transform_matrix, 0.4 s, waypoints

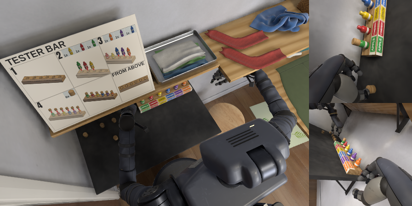R 469 -386 73, 16 50 -85, 52 69 50, 10, tips 15 29 124, 15 65 125, 6 43 74, -10 40 66, -21 39 60. L 538 157 68, 30 27 -91, -68 73 0, 21, tips 15 -22 125, 15 -72 126, 6 -43 74, -10 -40 66, -21 -39 59. Base. Camera 98 219 1085, 38 -20 -90, -47 -88 0
right matrix: -0.838 0.522 0.160 0.469 0.525 0.691 0.497 -0.386 0.149 0.500 -0.853 0.073; gripper: 0.010; thumb: 0.015 0.029 0.124; index: 0.015 0.065 0.125; middle: 0.006 0.043 0.074; ring: -0.010 0.040 0.066; little: -0.021 0.039 0.060
left matrix: -0.669 -0.678 0.304 0.538 -0.620 0.735 0.274 0.157 -0.409 -0.005 -0.912 0.068; gripper: 0.021; thumb: 0.015 -0.022 0.125; index: 0.015 -0.072 0.126; middle: 0.006 -0.043 0.074; ring: -0.010 -0.040 0.066; little: -0.021 -0.039 0.059
base: 0.000 0.000 0.000

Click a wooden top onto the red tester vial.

right matrix: -0.838 0.522 0.160 0.469 0.525 0.691 0.497 -0.386 0.149 0.501 -0.853 0.073; index: 0.015 0.064 0.125; middle: 0.006 0.044 0.074
left matrix: -0.663 -0.683 0.307 0.539 -0.621 0.731 0.284 0.171 -0.418 -0.002 -0.908 0.062
